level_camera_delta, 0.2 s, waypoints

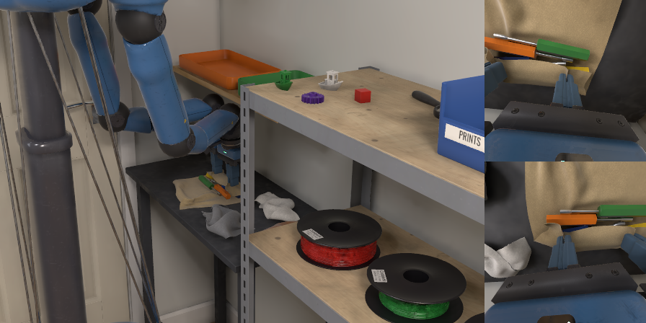R -30 855 2030, 4 100 3, -60 -1 80, 2. L -84 855 2134, 5 100 2, -46 0 89, 2. Base. Camera 899, 0 36 93, 100 0 0

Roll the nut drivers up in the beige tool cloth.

R498497498501501498501 L497497500501499498501 B500500500
